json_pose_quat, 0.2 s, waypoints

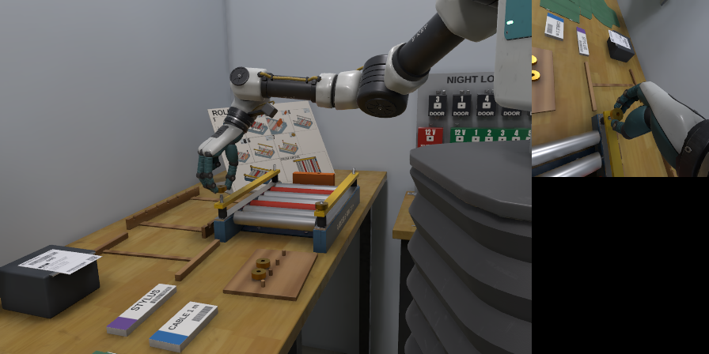R 443 -567 130, 0 0 -100, 83 56 0, 19, tips 16 30 124, 24 64 125, 7 62 125, -10 43 56, -22 42 51. Base. Camera 309 451 380, 3 -97 -22, -100 -2 -4
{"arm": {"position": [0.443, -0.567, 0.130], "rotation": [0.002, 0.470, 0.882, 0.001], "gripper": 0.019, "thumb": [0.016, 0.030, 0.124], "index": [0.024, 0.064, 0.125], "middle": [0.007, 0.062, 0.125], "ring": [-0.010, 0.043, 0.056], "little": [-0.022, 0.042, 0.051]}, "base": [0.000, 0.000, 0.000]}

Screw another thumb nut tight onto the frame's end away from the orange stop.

{"arm": {"position": [0.443, -0.567, 0.129], "rotation": [0.001, 0.471, 0.882, 0.001], "gripper": 0.004, "thumb": [0.018, 0.049, 0.118], "index": [0.022, 0.053, 0.121], "middle": [0.006, 0.053, 0.122]}}
